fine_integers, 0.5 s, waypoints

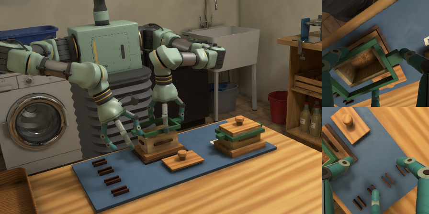R 571 -136 136, 24 29 -93, 38 -91 -19, 92, tips 0 -54 147, 46 27 147, -47 27 147. L 471 57 121, -1 0 -100, 0 100 0, 111, tips 0 60 147, 56 -32 147, -58 -33 147. Base. Camera 1539 -467 622, -85 40 -35, 45 89 -8
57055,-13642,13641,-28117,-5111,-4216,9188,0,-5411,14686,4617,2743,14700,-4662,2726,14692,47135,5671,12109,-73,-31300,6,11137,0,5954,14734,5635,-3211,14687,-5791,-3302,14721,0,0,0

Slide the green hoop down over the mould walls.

57054,-13653,13640,-28129,-5116,-4214,9256,0,-5376,14675,4654,2753,14700,-4701,2736,14692,46973,5758,11439,-69,-31377,-1,9663,0,5442,14732,3852,-2685,14784,-3991,-2802,14821,20,3,1
